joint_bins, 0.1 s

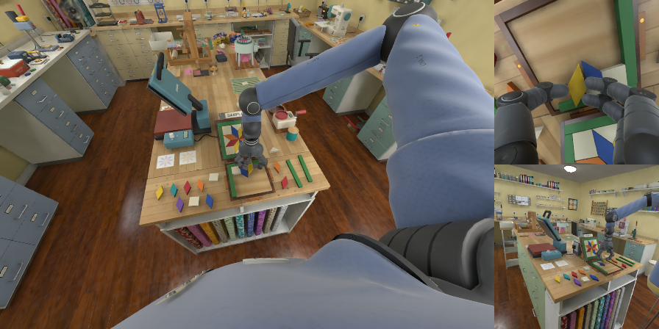R joints 100 34 -119 121 -66 -4 107, 610 -144 45, -1 0 -100, 38 92 0, 22, tips 0 -24 158, 15 22 160, -15 21 160. Torso joints 769. Base. Head -12 52. Camera 130 -21 716, 59 -13 -80, -22 -98 0

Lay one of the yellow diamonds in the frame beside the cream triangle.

127 128 128 128 128 127 128 13 128 128 128 128 128 128 128 128 128 128 128 128 128 128 128
